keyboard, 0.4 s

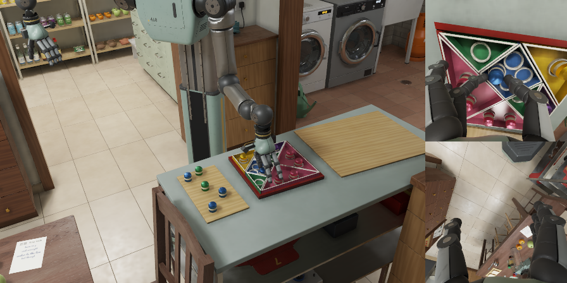R -735 564 1583, 0 100 0, 87 0 -49, 126, tips 0 -75 145, 23 74 147, 0 74 147, -23 74 147. L 147 948 1271, 2 100 -4, -41 5 91, 28, tips 0 24 145, 23 -87 140, 0 -22 147, -23 -90 139. Base. Camera 1817, -3 54 84, 100 6 0

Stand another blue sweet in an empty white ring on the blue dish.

L> a8 r19 s5 e1 z12 thumb 0 7 0 index 0 -10 -6 middle 0 -6 0 ring 0 -9 -8
